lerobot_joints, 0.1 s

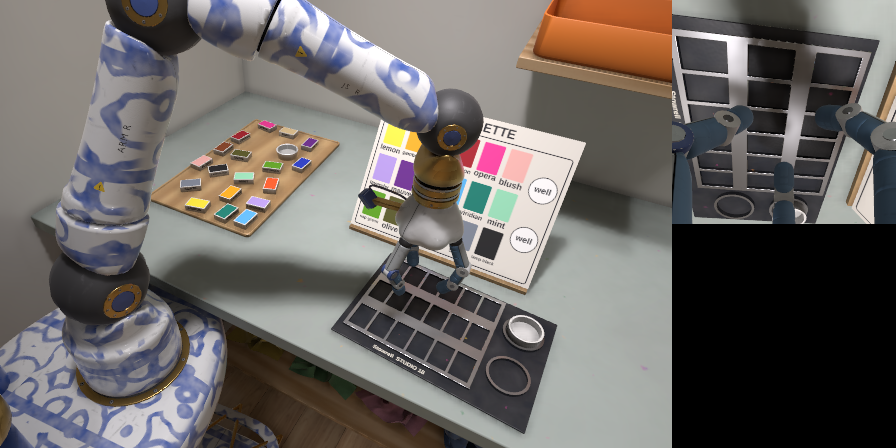R joints 19 20 -48 103 17 63 -39, 283 -367 56, 1 -2 -100, 83 -56 2, 56, tips 0 -36 147, 31 18 147, -31 18 147. Torso joints 371. Base. Camera -199 -407 540, 72 26 -64, 37 -93 4
{"j1.pos": 19.3, "j2.pos": 20.4, "j3.pos": -48.4, "j4.pos": 103.1, "j5.pos": 17.1, "j6.pos": 63.0, "j7.pos": -39.4, "grip.pos": 40, "thumb_x.pos": 0.0, "thumb_y.pos": -36.0, "thumb_z.pos": 146.8, "index_x.pos": 31.3, "index_y.pos": 18.0, "index_z.pos": 146.6, "middle_x.pos": -31.3, "middle_y.pos": 18.1, "middle_z.pos": 146.6, "t1.pos": 370.7, "forward.pos": 0.0, "left.pos": 0.0, "turn_left.pos": 0.0}

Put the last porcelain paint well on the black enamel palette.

{"j1.pos": 12.4, "j2.pos": 15.7, "j3.pos": -48.8, "j4.pos": 108.2, "j5.pos": 13.3, "j6.pos": 61.3, "j7.pos": -32.6, "grip.pos": 39, "thumb_x.pos": 0.0, "thumb_y.pos": -36.2, "thumb_z.pos": 146.8, "index_x.pos": 31.3, "index_y.pos": 17.5, "index_z.pos": 146.7, "middle_x.pos": -31.3, "middle_y.pos": 17.6, "middle_z.pos": 146.7, "t1.pos": 370.7, "forward.pos": 0.0, "left.pos": 0.0, "turn_left.pos": 0.0}
